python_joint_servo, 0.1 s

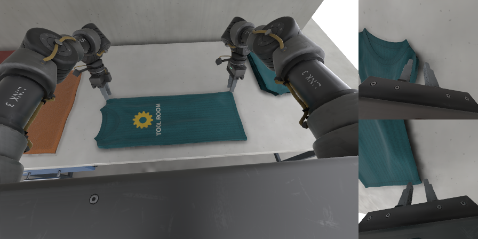R joints 85 7 -142 32 -71 49 27, 602 -310 843, -31 1 -95, 95 -1 -31, 29. L joints 85 8 -142 31 -72 49 25, 601 321 843, -31 1 -95, 95 -1 -31, 29. Torso joints 766. Base. Camera 115 -5 1443, 47 -4 -88, -7 -100 0
right.servo_j([1.480, 0.130, -2.480, 0.553, -1.239, 0.861, 0.475])
right.gripper.move(0.029)
left.servo_j([1.478, 0.140, -2.487, 0.548, -1.249, 0.855, 0.441])
left.gripper.move(0.029)
torso.move(0.766)
base.move(0.000, 0.000, 0.000)

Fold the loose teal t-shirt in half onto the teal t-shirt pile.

right.servo_j([1.525, 0.216, -2.295, 0.694, -1.272, 0.649, 0.507])
right.gripper.move(0.032)
left.servo_j([1.520, 0.249, -2.246, 0.701, -1.298, 0.599, 0.459])
left.gripper.move(0.031)
